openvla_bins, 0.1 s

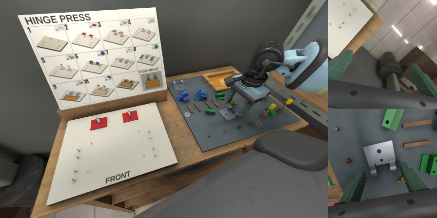R 293 -10 502, 0 67 74, -38 -69 62, 65. L -394 91 157, 0 67 74, -65 56 -51, 110. Base. Head -25 48. Camera 419, 0 -67 -74

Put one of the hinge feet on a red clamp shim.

128 131 131 128 127 127 152 128 128 128 128 128 128 255 128 128 128 128 128
